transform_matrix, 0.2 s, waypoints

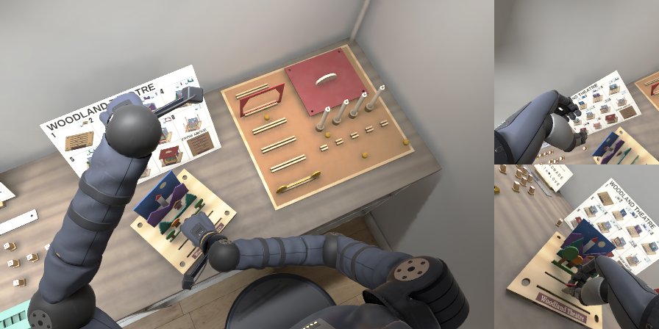R 455 65 62, 8 -1 -100, 98 21 7, 0, tips 15 42 124, 25 54 125, 6 55 125, -10 43 56, -22 42 50. L 610 25 446, 0 0 -100, -100 0 0, 30, tips 15 -24 124, 21 -69 126, 4 -69 125, -12 -70 122, -27 -72 109. Base. Camera 249 27 1083, 28 -19 -94, -56 -83 0
right matrix: -0.207 0.975 0.077 0.455 0.978 0.209 -0.013 0.065 -0.029 0.072 -0.997 0.062; gripper: 0.000; thumb: 0.015 0.042 0.124; index: 0.025 0.054 0.125; middle: 0.006 0.055 0.125; ring: -0.010 0.043 0.056; little: -0.022 0.042 0.050
left matrix: 0.000 -1.000 -0.001 0.610 -1.000 0.000 0.000 0.025 0.000 0.001 -1.000 0.446; gripper: 0.030; thumb: 0.015 -0.024 0.124; index: 0.021 -0.069 0.126; middle: 0.004 -0.069 0.125; ring: -0.012 -0.070 0.122; little: -0.027 -0.072 0.109
base: 0.000 0.000 0.000

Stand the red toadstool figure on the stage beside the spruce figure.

right matrix: -0.207 0.975 0.076 0.457 0.978 0.209 -0.013 0.063 -0.029 0.072 -0.997 0.058; thumb: 0.017 0.057 0.119; index: 0.022 0.046 0.123; middle: 0.006 0.050 0.123; ring: -0.010 0.043 0.055; little: -0.021 0.041 0.051
left matrix: 0.000 -1.000 -0.001 0.609 -1.000 0.000 0.001 0.025 -0.001 0.001 -1.000 0.447; gripper: 0.029
base: 0.000 0.000 -0.001
